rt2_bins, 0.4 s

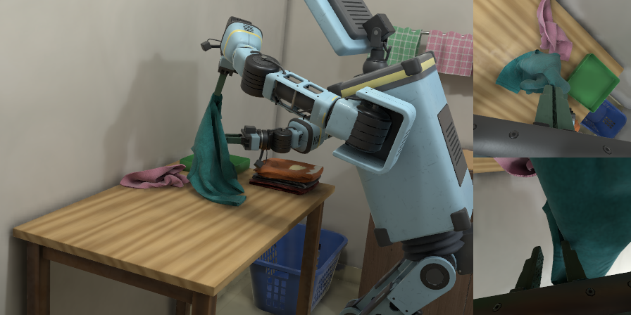R 608 -97 965, 85 53 -1, -53 85 -2, 28. L 608 -40 1132, 26 0 -97, 41 -91 11, 2. Base. Camera -240 1806 1461, 37 -89 -26, -91 -40 8

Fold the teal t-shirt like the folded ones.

0 143 137 128 128 128 128 190 128 128 128 128 128 128 249 128 128 128
